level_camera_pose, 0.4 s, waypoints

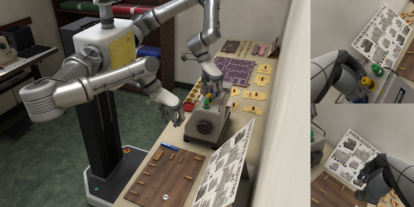R 36 602 783, 0 100 0, 90 0 -43, 26, tips 15 30 134, 26 72 136, 6 71 135, -11 43 71. L 225 622 1006, 1 100 0, -60 0 80, 26, tips 15 -30 134, 25 -72 136, 7 -72 135, -11 -43 71. Base. Camera 894, -2 55 83, 100 4 0
R509651446500600500590500457026t500500500i500500500m500500500r500500500 L556656502501600500440500580026t500500500i500500500m500500500r500500500 B500500500

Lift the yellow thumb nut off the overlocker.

R509651445500600500590500457026r500500499 L556656501500600500440501580022t501497500i500505499m500502500
